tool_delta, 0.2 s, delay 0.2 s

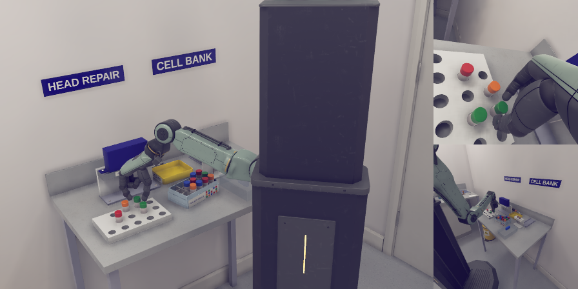R -296 758 1333, 0 100 0, -98 0 18, 17, tips 20 30 149, 20 81 150, 8 52 90, -13 48 80. Base. Camera 821, -1 40 92, 100 4 0

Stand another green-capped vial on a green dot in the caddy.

R500501503500500500493t500506500i501493499m500501500r500500500 B500500500
